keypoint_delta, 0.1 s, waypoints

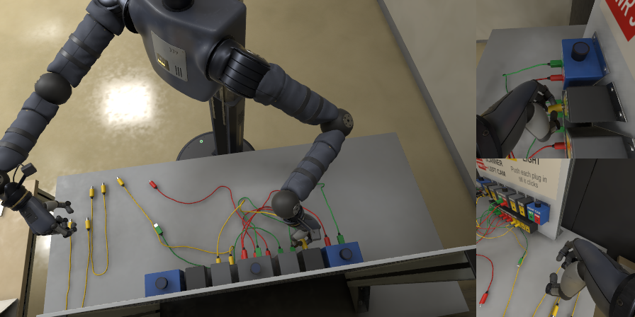R -469 879 200, 43 89 19, 41 0 -91, 16, tips 17 25 106, 17 69 108, 6 44 74, -10 40 66, -21 39 60. L 204 953 134, -10 83 -55, -84 -37 -40, 2, tips 12 -36 105, 18 -59 108, 6 -45 63, -10 -43 56, -22 -41 51. Base. Camera 1108, 1 91 41, 100 -1 0

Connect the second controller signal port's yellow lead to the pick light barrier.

R500502497500498505503499496t500500500i499500500m500500501r500501500l499501499 L501498486508497497500494493t509476484i506526481m500501500r500500500l500500499 B500500500
